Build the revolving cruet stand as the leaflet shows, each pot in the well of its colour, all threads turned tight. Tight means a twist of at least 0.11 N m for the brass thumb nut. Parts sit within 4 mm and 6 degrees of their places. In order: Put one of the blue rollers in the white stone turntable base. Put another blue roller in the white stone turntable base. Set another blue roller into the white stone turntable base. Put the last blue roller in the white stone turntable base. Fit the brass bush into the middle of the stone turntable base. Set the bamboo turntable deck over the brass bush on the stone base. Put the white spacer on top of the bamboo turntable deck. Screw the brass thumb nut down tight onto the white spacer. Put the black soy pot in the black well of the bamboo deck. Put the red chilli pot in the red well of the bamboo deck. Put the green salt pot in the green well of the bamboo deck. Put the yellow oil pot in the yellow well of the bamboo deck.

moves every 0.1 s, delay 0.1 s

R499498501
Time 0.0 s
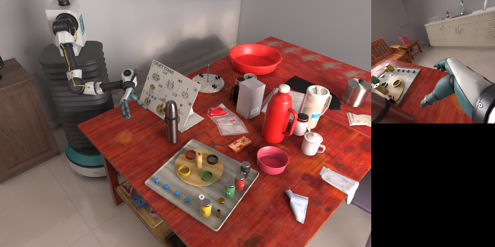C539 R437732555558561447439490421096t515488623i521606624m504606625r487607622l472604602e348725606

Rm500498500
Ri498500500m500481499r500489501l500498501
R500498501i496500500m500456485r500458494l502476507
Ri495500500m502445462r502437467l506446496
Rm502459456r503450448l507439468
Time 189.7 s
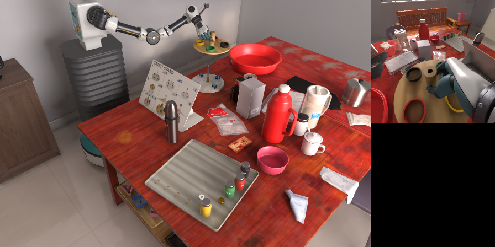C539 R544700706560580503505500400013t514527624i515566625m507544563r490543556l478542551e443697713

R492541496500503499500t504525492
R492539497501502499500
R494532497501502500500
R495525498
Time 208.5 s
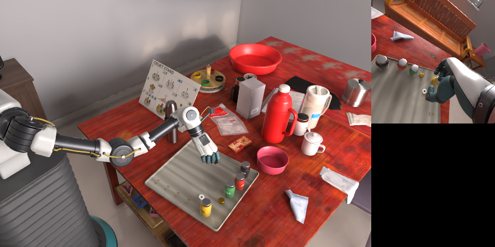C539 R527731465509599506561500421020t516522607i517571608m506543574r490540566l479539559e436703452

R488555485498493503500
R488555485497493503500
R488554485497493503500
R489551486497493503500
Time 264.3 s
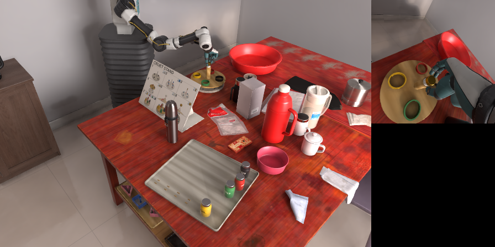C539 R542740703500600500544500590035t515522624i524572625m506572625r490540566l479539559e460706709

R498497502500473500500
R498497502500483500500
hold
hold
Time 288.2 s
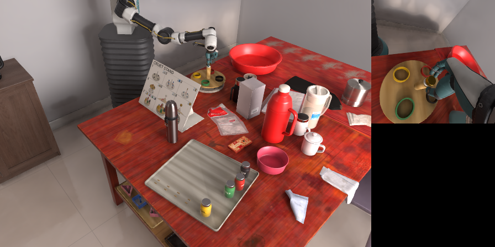C539 R542740703500600500519500598036t514521624i524572625m506572626r490540566l478539559e469694712

hold
Ri500494500m500494500
Rt500499500i500494500m500494500
Rt500499500i500499500m500494500
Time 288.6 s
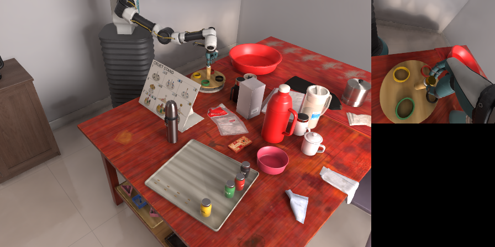C539 R542740703500600500519500598026t515526625i524567626m506566626r490540566l478539559e469694712

R498498501500502500500t500504499i500497499m500498499
R498498500500512500500t501513497i499495498m500497498r500501498l501500499
R498498500500523500500t502519495i499492498m500494497r500500497l501500497
R498498501500531500500t502514496i499493498m500494497r500500497
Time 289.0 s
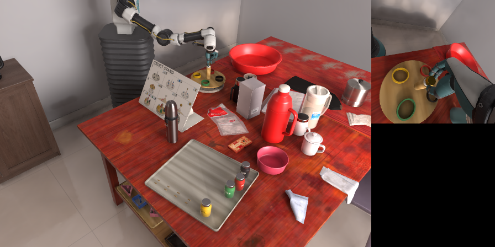C539 R542740703500600500528500596023t514527624i524566625m506565626r490540565l479539559e467697711

R498498501500541499500t502514496i498492498m500493497r500500497l501500497
R499498501499550499500t503515496i498491498r500500497
R498498502500555500500t503516496m500492497r500500497l500500498
R499498502500556500500t503517495i499489497m500491496r500500497l500500498
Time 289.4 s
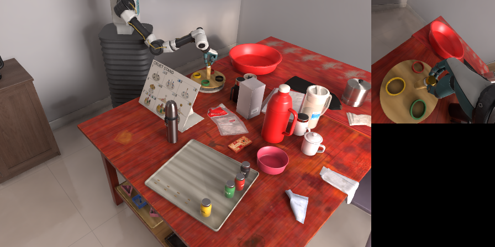C539 R541741703500600499576501565023t514528624i524566626m506565625r490540561l479540555e455713709

R499498502500556499500l500500498
R500498502500556499500r500501497l500501498
R500498502500556500500i498490497l500501498
R500498502500556500500
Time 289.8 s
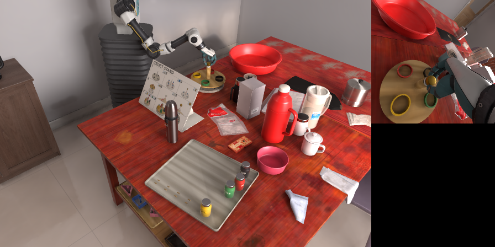C539 R541741703500600500600500494022t514527624i525565626m506564625r490540558l479540553e447724720

R500498502499557500500t504518495r499501499l500501499
R500498502499556500500
R500498502499557501500
R500498502500556501500t505518495r500502499
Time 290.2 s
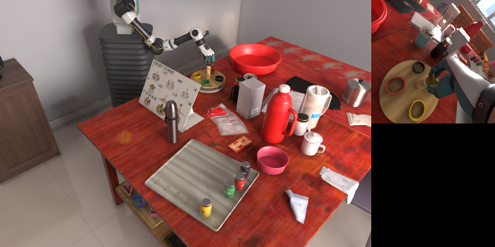C539 R541741703501600500568500427022t513527624i524565625m506564625r490541557l478541551e451724736

R500497501499556501500
R500497501499555500500
R500497501499553500500t510518495
R499498501500547500500
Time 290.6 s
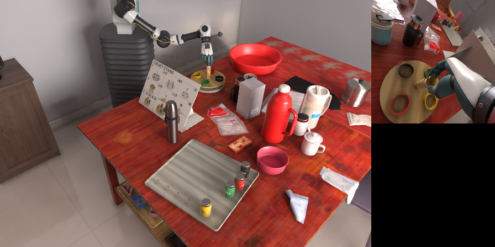C539 R541741703501600500501500400021t509528623i525563625m506565625r490543556l478541551e462714742

R499497501500532501500t513518495
hold
Rt515519495
hold
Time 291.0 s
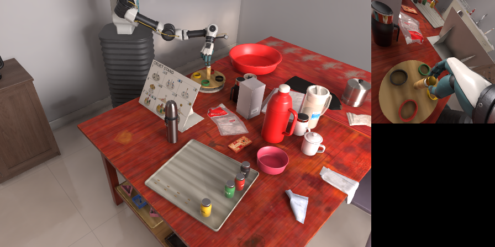C539 R541741703500600500465500406021t509528623i525564625m506564625r490543556l478541551e471701742

hold
Rt510511497i498495498m499495498
Rt501502500i500499500m500499500
Rt497499500i500501500m500502500
Rt498497500i500503500m501503500
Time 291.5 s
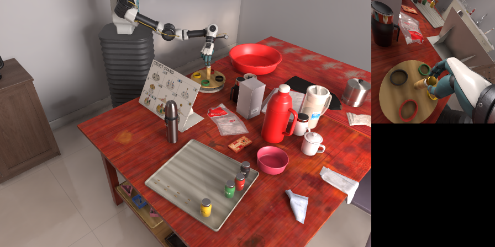C539 R541741703500600500465500406024t510527624i525565625m506566625r490543556l478541551e471700742

Rt500493500i500509500m500507500r500499501l500499501
R499497501t504492500m500508500r500500503l500499504
R498491501t505496500i499506500m500505500r500499504l500499503
R498483501r500498507l501499506
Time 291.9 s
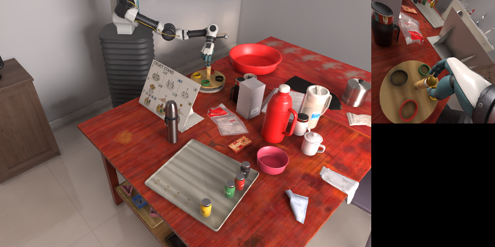C539 R542740703500600500465500406039t511519624i525573625m506573625r490542558l478540554e471700742

R499479502i499500500l501499504
R499481502t501500500r500499504l501499504
R499487502r500500502
Rr500500502
